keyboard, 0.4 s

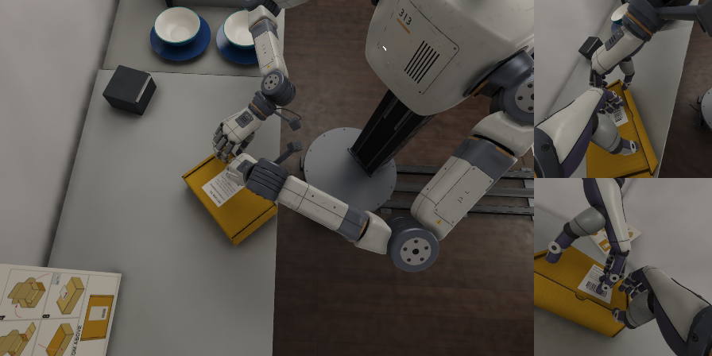R -86 840 357, -31 90 -32, -72 -44 -54, 36, tips 15 23 124, 21 72 125, 4 76 125, -12 72 122, -28 73 110. L -24 829 286, 15 99 -4, 70 -14 -70, 78, tips 15 -2 125, 21 -93 125, 5 -97 127, -13 -92 122, -27 -91 108. Base. Camera 1728, 1 95 33, 100 -1 0

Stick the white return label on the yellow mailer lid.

R> a44 r56 w47 z44 thumb 0 -16 0 index 0 15 -1 middle 0 12 -1 ring 0 14 -1 little 0 18 -4 L> d48 r58 s55 z2 index 0 1 0 middle -1 5 -1 little -1 0 0
